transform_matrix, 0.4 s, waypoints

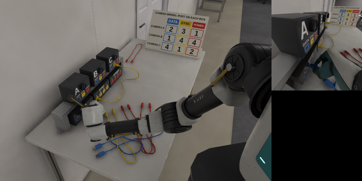R 431 -604 36, 45 -34 -82, -56 -83 4, 1, tips 15 35 124, 16 58 125, 7 45 63, -10 43 56, -22 42 51. Base. Camera 336 115 722, -15 -77 -62, -98 19 1
matrix: 0.697 -0.555 0.453 0.431 -0.439 -0.831 -0.342 -0.604 0.567 0.040 -0.823 0.036; gripper: 0.001; thumb: 0.015 0.035 0.124; index: 0.016 0.058 0.125; middle: 0.007 0.045 0.063; ring: -0.010 0.043 0.056; little: -0.022 0.042 0.051
base: 0.000 0.000 0.000

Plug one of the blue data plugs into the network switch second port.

matrix: 0.696 -0.552 0.458 0.439 -0.435 -0.833 -0.342 -0.608 0.571 0.038 -0.820 0.037; gripper: 0.000; thumb: 0.021 0.072 0.104; index: 0.024 0.020 0.102; ring: -0.009 0.041 0.057
base: 0.001 0.001 0.000
